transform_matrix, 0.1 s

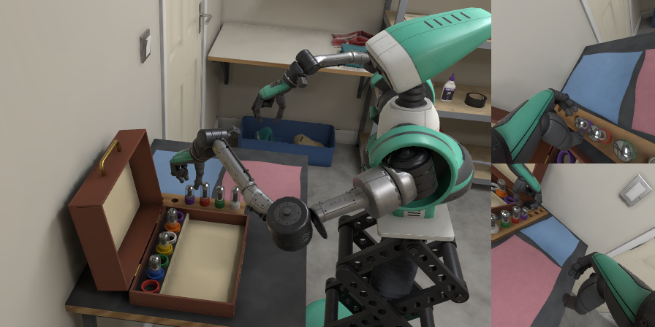R 427 -252 180, -1 0 -100, 99 14 -1, 36, tips 15 21 124, 24 72 125, 6 72 125, -10 40 66, -22 39 60. L 605 46 93, -1 -1 -100, -84 54 0, 36, tips 15 -21 124, 24 -72 125, 6 -72 125, -10 -40 66, -22 -39 60. Base. Camera 273 1226 931, 12 -84 -53, -98 -19 6
right matrix: -0.139 0.990 -0.006 0.427 0.990 0.139 -0.002 -0.252 -0.001 -0.007 -1.000 0.180; gripper: 0.036; thumb: 0.015 0.021 0.124; index: 0.024 0.072 0.125; middle: 0.006 0.072 0.125; ring: -0.010 0.040 0.066; little: -0.022 0.039 0.060
left matrix: -0.538 -0.843 -0.008 0.605 -0.843 0.538 -0.006 0.046 0.009 0.003 -1.000 0.093; gripper: 0.036; thumb: 0.015 -0.021 0.124; index: 0.024 -0.072 0.125; middle: 0.006 -0.072 0.125; ring: -0.010 -0.040 0.066; little: -0.022 -0.039 0.060
base: 0.000 0.000 0.000

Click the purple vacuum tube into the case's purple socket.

right gripper: 0.037; index: 0.024 0.073 0.125; middle: 0.006 0.073 0.125; little: -0.021 0.039 0.059
left matrix: -0.537 -0.843 -0.006 0.605 -0.843 0.537 -0.005 0.046 0.008 0.002 -1.000 0.070; middle: 0.006 -0.072 0.126
